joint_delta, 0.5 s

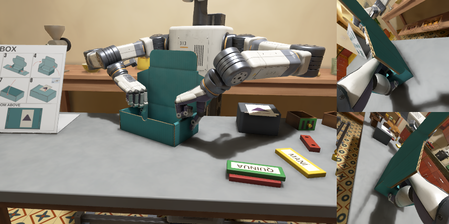R joints 76 35 -77 95 99 -58 -30, 535 -21 41, 2 9 -100, 12 99 9, 0, tips 16 37 122, 16 58 124, 7 46 61, -11 43 56, -22 42 51. L joints 82 47 -84 79 124 -73 -71, 565 188 42, -1 -9 -100, 12 99 -9, 0, tips 16 -37 123, 16 -55 124, 6 -45 62, -10 -43 56, -22 -42 51. Torso joints 579. Base. Camera 1151 444 287, -83 -46 -31, -49 87 1

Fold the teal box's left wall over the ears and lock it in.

R493495500482509493475500t500504499i500497499m500499501r501500500l501500500 L500494496499494501506500t503468483i506530483m500500501r500500500l500500500 B500500500
